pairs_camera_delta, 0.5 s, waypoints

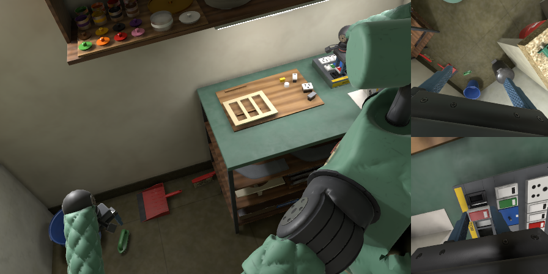R 718 -365 1731, 12 64 76, -25 -72 64, 45. L -330 326 1072, 13 64 76, -64 63 -43, 110. Base. Camera 2076, -12 -64 -76

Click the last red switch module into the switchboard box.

R: position x=+3 y=+21 z=+23 rotation rx=-0.1 ry=-0.1 rz=-0.1 grip=-10 | L: position x=+0 y=+1 z=-1 rotation rx=+0.1 ry=+0.0 rz=+0.0 | base forward=+0 left=+0 turn_left=+0.0
